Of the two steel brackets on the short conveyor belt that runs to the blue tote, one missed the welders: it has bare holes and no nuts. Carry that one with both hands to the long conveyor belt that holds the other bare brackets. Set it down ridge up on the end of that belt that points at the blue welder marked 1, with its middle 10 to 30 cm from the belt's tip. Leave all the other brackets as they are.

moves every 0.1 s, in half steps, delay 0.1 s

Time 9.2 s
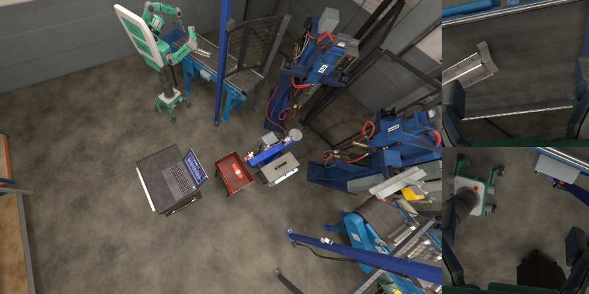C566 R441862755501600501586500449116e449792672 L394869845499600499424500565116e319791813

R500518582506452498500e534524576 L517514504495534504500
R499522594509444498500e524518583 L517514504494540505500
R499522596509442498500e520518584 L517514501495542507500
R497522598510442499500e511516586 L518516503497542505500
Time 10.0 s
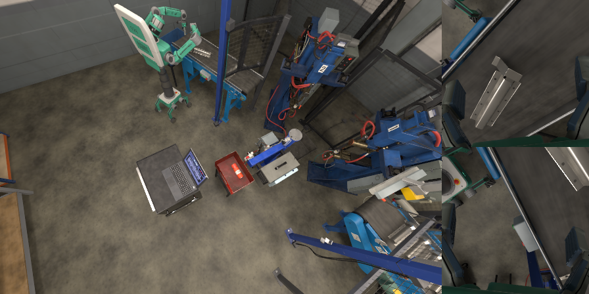C566 R442873795496599511596501529116e456801706 L403876847488599496474500597116e330807819

R497522598510440502500 L518514503499542508500
R497522598510440502500 L518516503499542508500
R497522598510442505500e499566591 L518516503501542507500
R499522596508442506500e492574594 L517516504501542507500
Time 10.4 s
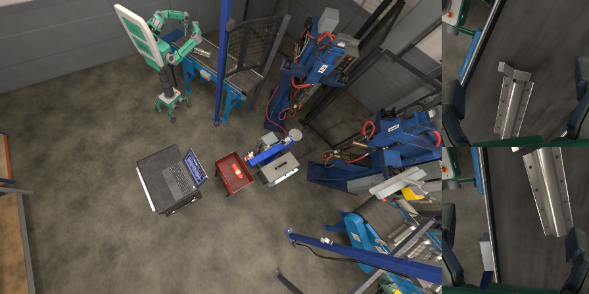C566 R442878816487598513575501567116e456812725 L408880848481598501506501600116e338817818

R499522594507444505500 L517514504502540506500
R498520586507448505500 L515514503502538506500
R496514569507458505500 L510510502502530506500
R495510549505468503500 L506506500503522503500
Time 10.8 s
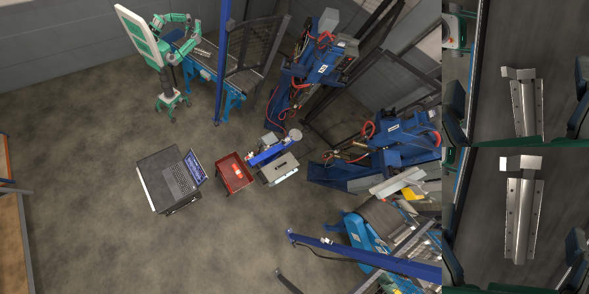C566 R443883834478597510545501589116e450825743 L412883850477597507532501595116e344825815

R497504527503482500500 L500502500501512502500
R495498510
hold
R496496498502500499500
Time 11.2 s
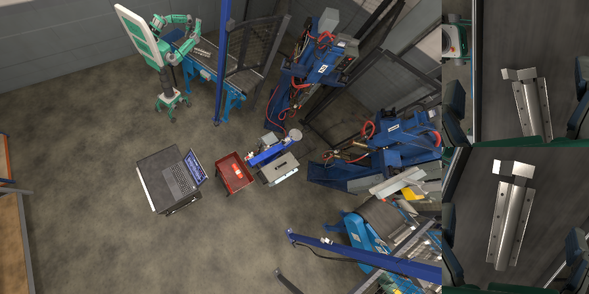C566 R443884837477597509538500593116e448828747 L413884850477597509538500593116e345827815

L495496497
hold
hold
R496492498
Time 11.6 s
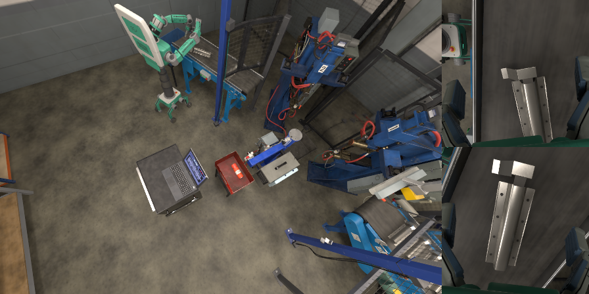C566 R443884837477597509538500593116e448828747 L413884850477597509537500593116e345827814

hold
hold
hold
L493498498
R496504498e497518508 L493506498e506524500
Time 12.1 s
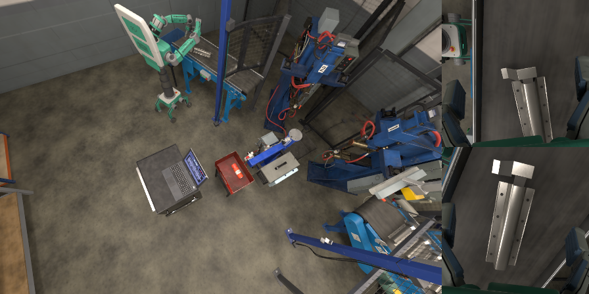C566 R443884837477597509538500593116e448827747 L413884850477597509537500593116e345827814

R496516498e498532507 L493518498e506536500
R496532498e497544508 L493532498e506550500
R496544498e497550508 L493542498e506558500
R496552498e497556508 L493552498e506562500
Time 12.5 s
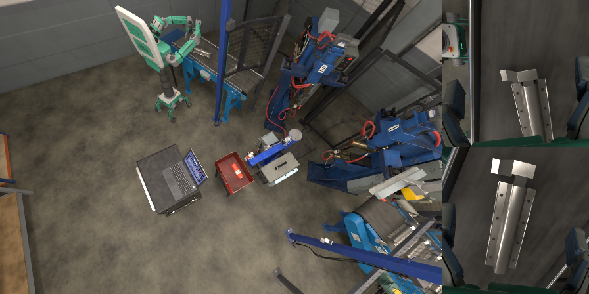C566 R443890837477597509538500593116e448834747 L413891850477597509537500593116e345833815

R496546498e497554508 L493548498e506562500
R497542497e497554508 L495544497e506562500
R497540497e497552508 L495540497e507560499
R496538498e497550508 L493538498e507558499
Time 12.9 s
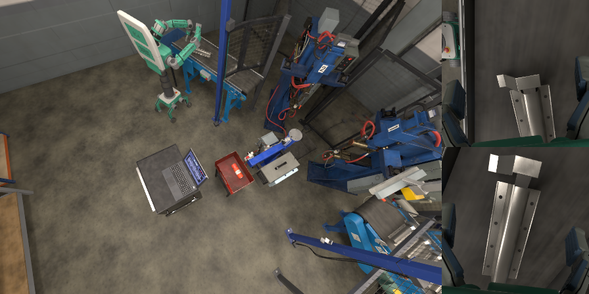C566 R443901837477597509538500593116e448844747 L413901850477597509537500593116e345843815

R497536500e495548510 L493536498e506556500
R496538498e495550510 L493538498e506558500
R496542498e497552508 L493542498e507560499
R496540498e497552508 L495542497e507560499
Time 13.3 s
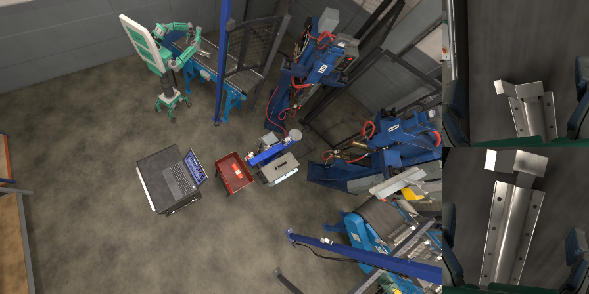C566 R442910837477597509538500593116e448853747 L413910850477597509537500593116e345852815

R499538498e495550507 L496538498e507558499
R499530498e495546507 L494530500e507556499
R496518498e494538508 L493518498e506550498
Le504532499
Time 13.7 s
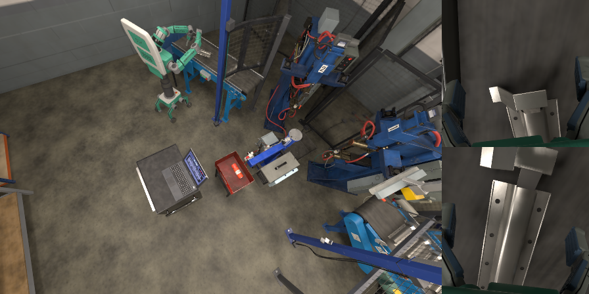C566 R443917837477597509538500593116e448861747 L413917850477597509537500593116e345860814

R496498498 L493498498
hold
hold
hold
